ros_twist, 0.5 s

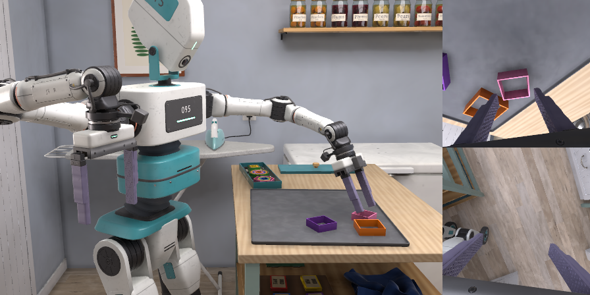R 307 -522 1096, 0 0 -100, 0 -100 0, 128. L 649 281 913, 44 -11 -89, 24 97 0, 69. Base. Camera 975 -1213 1418, -49 85 -21, 87 50 -1

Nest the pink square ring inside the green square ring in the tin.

right_twist: {linear: {x: 0.000, y: 0.000, z: 0.000}, angular: {x: 0.00, y: 0.00, z: 0.00}}
right_gripper: {position: 0.128}
left_twist: {linear: {x: 0.001, y: -0.001, z: -0.029}, angular: {x: 0.00, y: 0.00, z: 0.00}}
left_gripper: {position: 0.055}
cmd_vel: {linear: {x: 0.000, y: 0.000}, angular: {z: 0.000}}
